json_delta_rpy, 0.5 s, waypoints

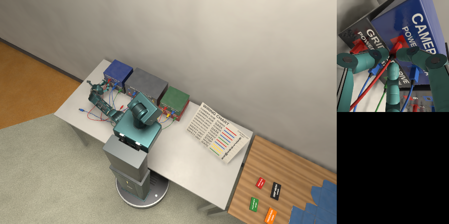R 402 571 922, 94 0 -34, 17 -87 47, 14, tips 0 -16 152, 13 7 152, -13 8 152. Base. Camera -345 -269 2449, 44 16 -88, 47 -88 8

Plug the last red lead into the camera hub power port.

{"arm": {"position": {"x": 0.0, "y": 0.0, "z": -0.1}, "rotation": {"roll": 0.0, "pitch": 0.1, "yaw": 0.0}, "grip": 0.03, "thumb": {"thumb_x": 0.0, "thumb_y": 5.5, "thumb_z": -0.9}, "index": {"index_x": -4.3, "index_y": -2.3, "index_z": -1.1}, "middle": {"middle_x": 5.7, "middle_y": -3.6, "middle_z": -1.1}}}
